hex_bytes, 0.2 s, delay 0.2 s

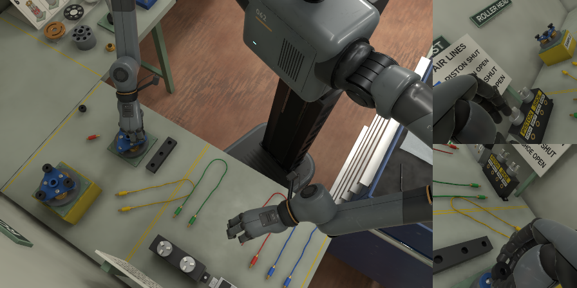R -262 1055 503, 0 100 0, 1 0 -100, 19, tips 17 29 123, 25 66 124, 6 63 124, -13 42 57. L 58 953 167, -34 93 -16, 90 37 22, 36, tips 17 -21 124, 26 -73 125, 6 -73 125, -13 -40 67. Camera 2023, -1 92 40, 100 1 0

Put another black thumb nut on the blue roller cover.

80A7FF806800800800F37800800800800800800800800800800800800800800800800800800A23800800800800800800800800800800800800
